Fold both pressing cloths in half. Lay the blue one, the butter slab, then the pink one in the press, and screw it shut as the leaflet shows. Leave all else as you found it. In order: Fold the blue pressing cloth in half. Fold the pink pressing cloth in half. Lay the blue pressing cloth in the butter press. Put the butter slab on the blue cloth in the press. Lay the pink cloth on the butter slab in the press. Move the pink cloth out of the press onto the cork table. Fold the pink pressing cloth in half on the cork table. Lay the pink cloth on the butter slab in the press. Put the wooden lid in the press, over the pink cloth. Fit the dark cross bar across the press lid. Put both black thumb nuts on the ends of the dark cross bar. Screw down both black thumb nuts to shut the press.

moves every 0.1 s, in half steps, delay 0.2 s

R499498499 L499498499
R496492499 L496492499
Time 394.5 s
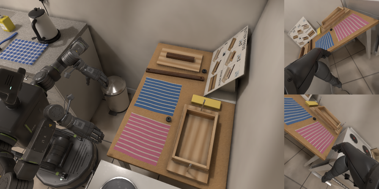C554 R424721352500600500597500476096t515488623i521606624m504606625r487607622l472604602e370691287 L418728434500600500403500524096t515512623i521394624m504394625r487393622l472396602e382714509

R494482500e504502504 L496482499e503494497
R494466500500500497500e504498507 L493468499500500497500e500482494
R494454500e500486508 L494456500e496470496
R493446499e496476510 L494446500e497464494
R496444499e496474513 L496440499e501462490
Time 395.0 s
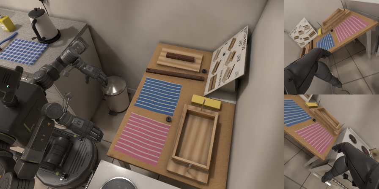C554 R424716352501600500597499476096t515488623i521606624m504606625r487607622l472604602e370691287 L418724434501600500403501524096t515512623i521394624m504394625r487393622l472396602e382713509

R500444497e496470513 L500442497e500458492
R500450497e493468510 L500450497e494458494
R499452499e492466509 L499452499e493458496
R497452500e492464509 L497452497e491458497
R499452499e492464509 L497452497e491458497
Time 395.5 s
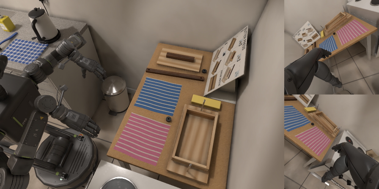C554 R423703352501600500597499476096t515488623i521606624m504606625r487607622l472604602e369684290 L418710434501600500403501524096t515512623i521394624m504394625r487393622l472396602e382702507

R497452497e492466509 L499450499e493458496
R499452496e492466509 L499452499e494458497
R499458499e494470509 L499458499e494462497
R499462499e496472510 L499460499e496466496
R499458499e496470510 L499456499e496464496
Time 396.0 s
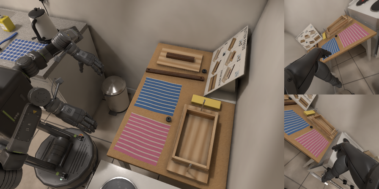C554 R423691352501600500597499476096t515488623i521606624m504606625r487607622l472604602e367674292 L418698434501600500403501524096t515512623i521394624m504394625r487393622l472396602e380691506

R499454499e496468510 L497454497e497460494
R499456499500500500500e499472510 L497456497500500500500e498464493
R499458499e500474511 L500456497e497464494
R500464497e500478508 L500464497e496466496
R500474497e500488508 L500470497e497474497
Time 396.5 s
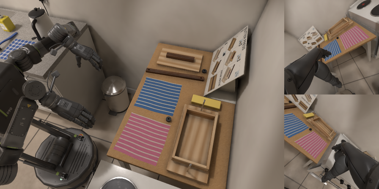C554 R424680352501600500597499476096t515488623i521606624m504606625r487607622l472604602e366667295 L418688434501600500403501524096t515512623i521394624m504394625r487393622l472396602e379682505

Re503504508 L499486499501500501500e501490496
Le503502497
hold
R496494499500500500500
hold
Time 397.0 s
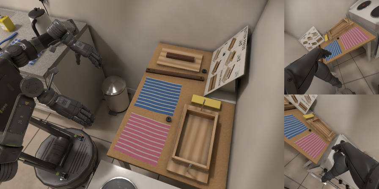C554 R424677352500600500597500476096t515488623i521606624m504606625r487607622l472604602e366665296 L419684434500600500403499524096t515512623i521394624m504394625r487393622l472396602e379677504

hold
B501500500
B506500499
B516499496
B527498493
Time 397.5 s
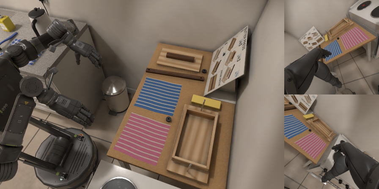C554 R424676352500600500597500476096t515488623i521606624m504606625r487607622l472604602e366665297 L419683434500600500403500524096t515512623i521394624m504394625r487393622l472396602e379677504

B537497491
B545497489
B553497487
B558496486
B560496485
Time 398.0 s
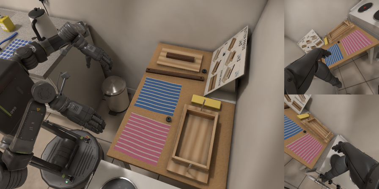C554 R439676343500600500596500473096t515488623i521606624m504606625r487607622l472604602e378665290 L436683425500600500404500527096t515512623i521394624m504394625r487393622l472396602e396678497

B560496485
B560496485
B556496487
B552496488
B544497489
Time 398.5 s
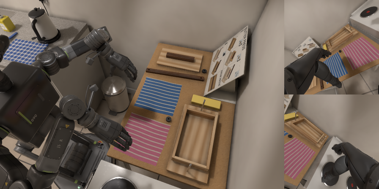C554 R466676326500600500595500468096t515488623i521606624m504606625r487607622l472604602e402665277 L468683408500600500405500532096t515512623i521394624m504394625r487393622l472396602e431677482

B536498491
B525499494
B515499496
B506502498
B500509500
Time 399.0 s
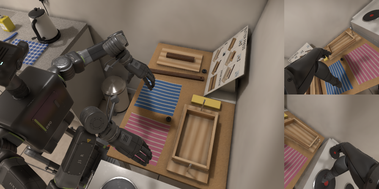C554 R483676315500600500594500465096t515488623i521606624m504606625r487607622l472604602e418665267 L487683396500600500406499535096t515512623i521394624m504394625r487393622l472396602e455677471

R497498500 B499521500
L501500504 B500534500
B500545500
B500552500
B500556500
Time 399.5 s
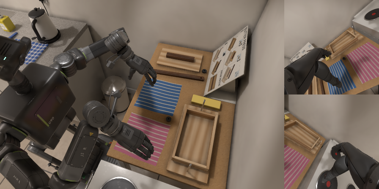C554 R485676322501600500594500465096t515488623i521606624m504606625r487607622l472604602e422665273 L490683404500600501407500536096t515512623i521394624m504394625r487393622l472396602e459677477

B500557500
B500553500
B500548500
B500539500
B500528500
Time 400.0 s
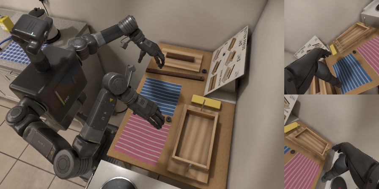C554 R497676351500600499594500465096t515488623i521606624m504606625r487607622l472604602e432665299 L501683432500600500406500535096t515512623i521394624m504394625r487393622l472396602e469677503

B501515500
hold
hold
hold
hold
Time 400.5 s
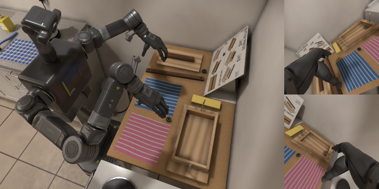C554 R500676360500600500594500465096t515488623i521606624m504606625r487607622l472604602e436665311 L504683441500600500406500535096t515512623i521394624m504394625r487393622l472396602e475677514

hold
hold
hold
hold
hold
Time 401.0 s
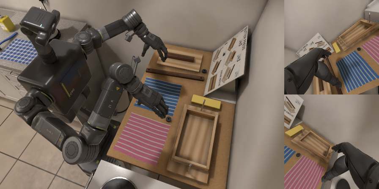C554 R500676360500600500594500465096t515488623i521606624m504606625r487607622l472604602e436665311 L504683442500600500406500535096t515512623i521394624m504394625r487393622l472396602e474677515

hold
R498534525500498500500t500502501i500498501m500497500r500497500l500498501e500496500 L506530508
R501570551t500508501i500492501m500492500r500492500l500494503e501492504 L513564518500502500500t500498501i500502501m500503500r500503500l500502501e465522536
R502590564500496500500t500511501i500489501m500488500r500488500l500492504e510510513 L516584524t500492501i500508501m500508500r500509500l500506503
R502584564t500507500m500489500r500489500e519526524 L517578522499504499500t500489501i500511501m500512500r500512500l500508504
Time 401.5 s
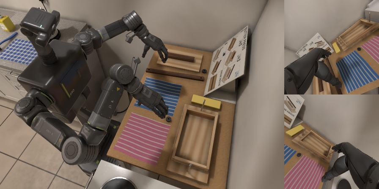C554 R500678361500600500594500465096t515488623i521605624m504606625r487606622l472604602e436665311 L505685441500600500407500535096t515512623i521394624m504394625r487393622l472396602e473678516

R501594562500496500500t500505500i500496500m500495500r500495500l500496502 L517582520t500493500m500511500r500511500
R501590562500496500500t500505501i500498500r500497500l501497502 L519580518500502500500t500495500i500504500m500505500r500505500l500504502
R501590562t500519501i500491501m500496500 L516580518500502500500t500494501i500502500r500503500l500503502
R501590562503496500500t500504500i500499500m500499500 L517580520t500481501i500510501m500504500r500501500
R502590564t500513500i500494501m500496500e519546541 L517580522500502500500t500496500i500501500m500501500
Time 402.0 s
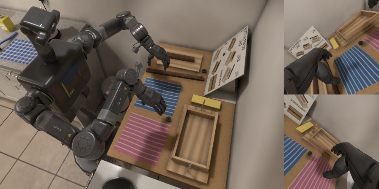C554 R501704379500600499595500468077t515501625i521593626m504594625r488593622l472595607e441672317 L511708447499600500407499538080t515501624i521406625m504407625r488407622l472404607e462683526

R502588561500496500500t500491499i500503499m500501500e519542546 L519578521500502500500t500488500i500506501m500505500
R502586561e518542551 L517578520500504497500t500509499i500497499m500499500
R501588562500496500500e515548554 L517580520
R501590562501496499500e512548554 L517580520500502500500m500498500
R501590562501496499500t500499500e509548556 L517580520500502500500i500498500
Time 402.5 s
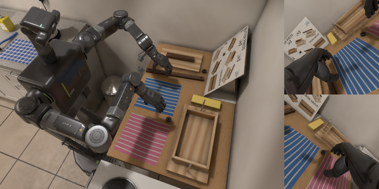C554 R503727395499600500596501471073t515504625i521591625m504592625r488592622l473592608e446683328 L516729453500600500408500540066t515492625i521411626m504410625r488407622l472408608e455684531

R502588561501496499500e507546559 L517578520
R502582558 L516574518500502500500
R499552538 L509548511500502500500
R497518514
L499498499
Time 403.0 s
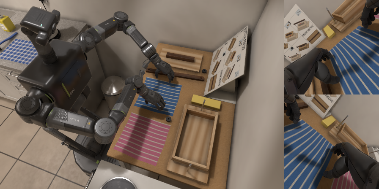C554 R504750411499600500597501474075t515502624i521592625m504592625r488592622l473592608e448695342 L520750458499600500409499542075t515498624i521408625m504408625r488407622l472408608e453688532

hold
L499496499
hold
hold
R497496500 L499494499
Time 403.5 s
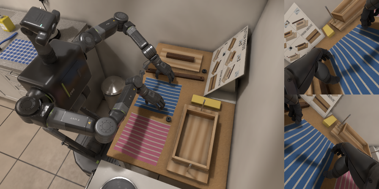C554 R504751411500600500596500474075t515502624i521592625m504592625r488592622l473592608e448697344 L521751458499600500409499542075t515498624i521408625m504408625r488407622l472408608e453689532

hold
L497494497
hold
hold
hold
R500504497 L499504499
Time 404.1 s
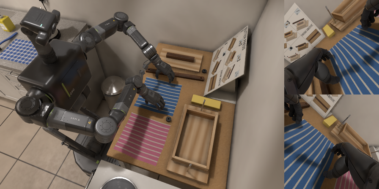C554 R503750412500600500597500474075t515502624i521592625m504592625r488592622l473592608e448697344 L521750458499600500409499542075t515498624i521408625m504408625r488407622l472408608e453688532

R503516497 L503518497
R504526496 L506530497
R504530496 L507532496
R504524496 L504526496
R501516499 L500516497
R499508499 L499506499
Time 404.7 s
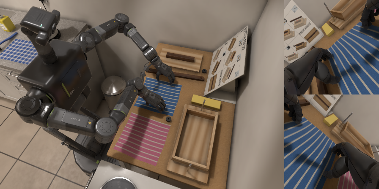C554 R505755411500600500597500474075t515502624i521592625m504592625r488592622l473592608e447699345 L522755458499600500409499542075t515498624i521408625m504408625r488407622l472408608e454691531

R496504499 L499502499
R497504497 L499504499
R499504499 L499504499
R499504499t500505500i500494500m500495500r500495500l499495501 L497504500t500494500i500505500m500505500r500505500l500505501
Rm500495500
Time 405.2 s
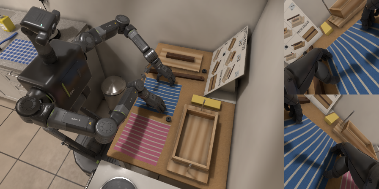C554 R505758411500600500597500474075t515502624i521592625m504592625r488592622l473592608e446701345 L522758458500600500409499542075t515498624i521408625m504409625r488407622l472408608e455693530

Rt500505500i500494500r500495500l499495501 Lm500505500r500505500l500505501
Rt500505500i500494500m500495500r500495500l500500499 Lt500495500i500505500m500505500r500505500l500500499
Ri500494500r500495500 Lt500495500r500505500
Rt500505500i500495500m500495500r500495500l499503498 L494504500t500495500i500505500m500505500r500505500l499497498
R499504499t500505500i500495500m500495500r500495500l499503498 L496506499t500495500i500505500m500505500r500505500l499497498
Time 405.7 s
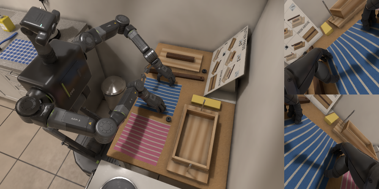C554 R505758411500600500597500474067t515506624i521585625m504591625r488586622l473583611e446701345 L523758458500600500409500542066t515493624i521413625m504410625r488413622l473417611e455693530

R499504499t500505500i500495500m500495500r500495500l499503498 Lt500495500r500505500l499497498
Rt500505500i500495500m500495500r500495500l499508498 L497506500i500505500m500505500r500505500l499492498
Rt500506500i500495500m500495500r500495500 Lt500495500i500505500m500505500r500505500
Ri500495500m500495500r500495500 Lt500495500r500505500
Rt500506500r500495500 Li500505500m500505500r500505500
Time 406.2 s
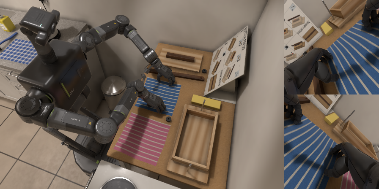C554 R505758411500600500597500474059t515509624i521578625m504587625r488578622l473583611e446701346 L523758458500600500409500542059t515489624i521417625m504414625r488421622l473416611e455693530

Ri500495500m500495500r500495500 L496504501t500495500m500505500r500505500
Rt500505500i500495500m500495500r500495500 Li500505500r500505500
Rt500505500m500495500r500495500 L496506501t500495500i500505500m500505500r500505500
Rt500505500i500494500m500496500r500495500 Li500505500m500505500r500505500
Rt500505500i500499500m500496500r500495500 Lt500496500i500505500r500505500
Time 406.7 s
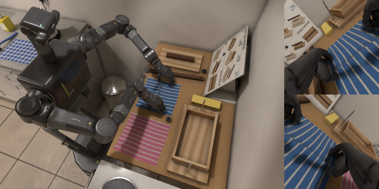C554 R505758411500600500596500474051t515513624i521576626m504580625r488571622l472590609e446701346 L523758458500600500409500542051t515485624i521419626m504419625r488429622l472410609e455693530

Rt500505500m500496500r500495500 Lt500495500i500505500m500505500r500505500
Rt500505500m500496500r500495500 Lm500505500r500505500
Rm500496501r500495500 L497506500t500495500i500505500r500505500
Rt500505500m500496501r500495500 Lt500495500i500506500m500505501r500505500
Rt500505500m500495500r500495500 Lt500495500r500505500
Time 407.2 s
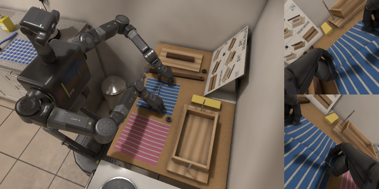C554 R505758411501600500596500474044t515516624i521577626m504574625r488563622l472590609e446701346 L522758458500600500409500542046t515484625i521421626m504425625r488437622l472410609e454693530

Rt500506500m500494500r500495500 Lt500494500i500506500m500505500r500505500
Rr500495500 Lt500494500i500507500m500506500r500505500
R497504497t501507500m500494500r500495500 L494506500i500507500r500505500
Rm500494500r500495500 Lt500494499i500508499m500506499r500505500
Rt501507500m500494500r500494500 Lt500494500i500504499m500506500r500505500
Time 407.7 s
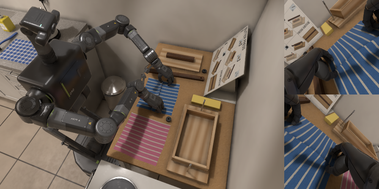C554 R505758411500600500597500474039t514519625i521576626m504569626r488555622l472590609e446701346 L523758458501600500409501542036t515479625i521426626m504431626r488444622l472410609e455693530

Rt500503499m500494499r500494500 Lt500495500m500505500r500505500
Rm500494499 Lt500496500m500505500r500504500
Rm500494499 Lt500494500m500506500
Rm500495500
Rm500496500 Lt500494500m500506500
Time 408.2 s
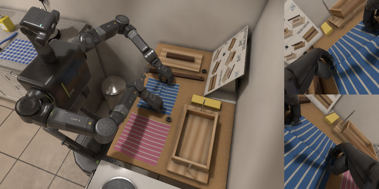C554 R505758411500600500597500474032t515521625i521575626m504562625r488547622l472590609e446701345 L522758458500600500409500542023t515472625i521429626m504438626r488452622l472410609e455693530

Rm500496500 Lt500498499m500506499
R499506499m500495500 Lm500506500
Rm500495500 L500506500m500506500
Rm500495500 Lm500505500
Rm500495500 Lt501498500i500501500m500501500r500494500
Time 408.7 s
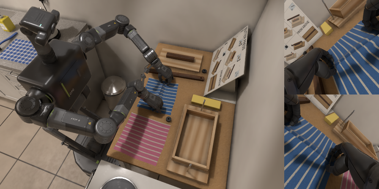C554 R505758411501600500597500474028t515522624i521575626m504554625r488547622l472590609e446701345 L522758458500600500409500542018t515471625i521430625m504447625r488453622l472410609e455693530

Ri500499500m500499500r500503500 Lt501492498i500504499m500501499r500492500
R497506497t501508499i500496499m500499499r500511500 Lt501486496i500507498m500502498
Rt501514498i500493499m500497498 Lt502483495i500509498m500503498
R497504497t502518496i500491498m500496498
Ri500493499m500496498r500502500 L499506499m500503499
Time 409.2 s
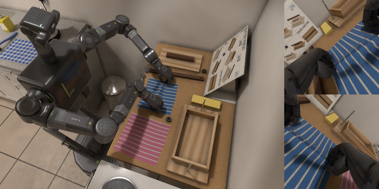C554 R505758411500600500597500474026t514522624i521574625m504552625r488550622l472590609e446701346 L522759458500600500409500542009t515465623i521433625m504450625r488446622l472410609e455693530

R500504497t501511497i500494499m500496499r500498500 Lm500504499r500501500
Ri500495500
R497506497i500495499 Li500501500
Rt500505499m500496499r500498500 Lt500493498m501504499
Ri499495499r500498500 Lr500501500
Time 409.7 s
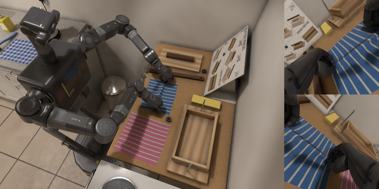C554 R505759411500600500597500474004t516538621i521565625m504548624r488555622l472590609e446701346 L522759458500600500409500542000t517459622i521440623m504451624r488446622l472410609e455693530

Rm501496499
Rt500506498m501495499r500498500 Li500501500
Ri500496499 Lt499492497
L497506500m500505498r499501500
Rt499507498
hold
R496506499r500499500
R496504499i500496499 L497504500
R497502497t500508497e494514503 L497502500
R497500497e493518502 L497500500
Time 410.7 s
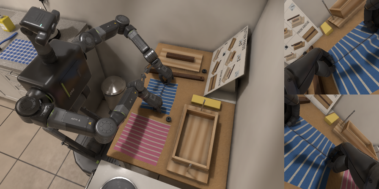C554 R505758411500600500597500474002t517538622i521563624m504547625r488551622l472590609e446701346 L523759458500600500409500542000t517458622i521441623m504451625r487448622l472410609e455693530

R497498497e493516502 L497498500
R497486500500496500500e499504499 L496486499500504500500i500501500
R499472501500492500500 L494472494500508500500
R500454500500492500500t499506498 L494452494500508500500r500501500
R500440500500494500500r499499500e511462494 L496440496500506500500
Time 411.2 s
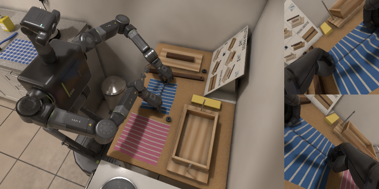C554 R505757411500600500597500476000t518541621i521561624m504546625r488551622l472590609e445704346 L522757458500600500410500544000t518456621i521441624m504452625r487448622l472410609e454692530

R497434500i500499500e514454497 L497432497
R497434500e513458498 L497432497
R497456500 L496456499
hold
L499496499
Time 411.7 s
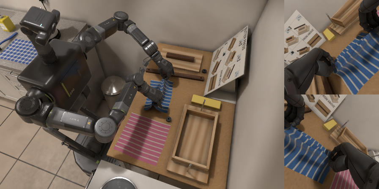C554 R505743412500600500598500479000t518543620i521559623m504546625r487550622l472590609e448695344 L522743457500600500412500547000t518455621i521441624m504452625r487449622l472410609e454687532

Ri500499500
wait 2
Rt499504499r500499500 L497498497
L496500496
R497500497
hold
